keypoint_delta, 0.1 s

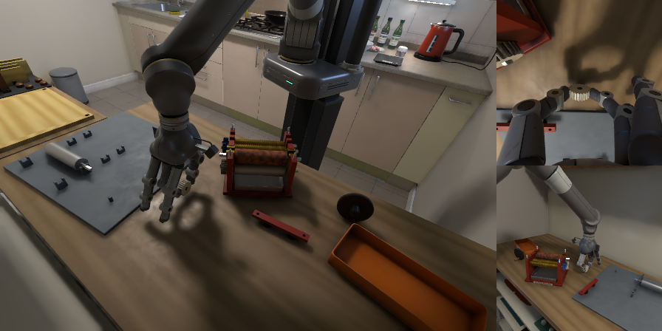R -139 440 431, -1 100 -3, -48 -3 -88, 30, tips 0 -27 175, 30 100 174, 0 26 178, -30 99 175. Base. Camera 480, 4 65 76, 100 -7 0

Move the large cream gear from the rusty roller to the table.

R500511500493500486507501513t500528488i500500500m500457478r500500500 B500500500
